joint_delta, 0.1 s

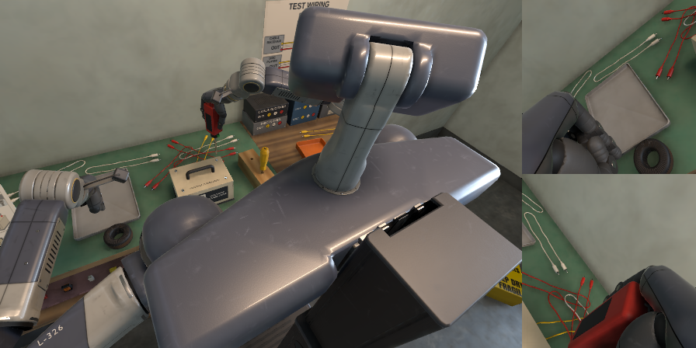R joints 26 94 -75 93 65 -72 46, 547 -2 284, 9 7 -99, 91 41 11, 36, tips 17 14 124, 22 65 127, 5 64 127, -12 55 121, -28 56 109. L joints 101 91 -81 120 82 -63 22, 394 368 219, 0 0 -100, -100 0 0, 0, tips 21 -44 80, 18 -47 124, 6 -43 74, -10 -40 66, -22 -39 59. Torso joints 530. Base. Camera -118 230 789, 57 -38 -73, -48 -87 8

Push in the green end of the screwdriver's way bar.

R498496496513491497515485t502536491i498477491m500488496r500500500 L500500500500500500500500t501499501i499499500m500500500r500500500l500500500 B500500500
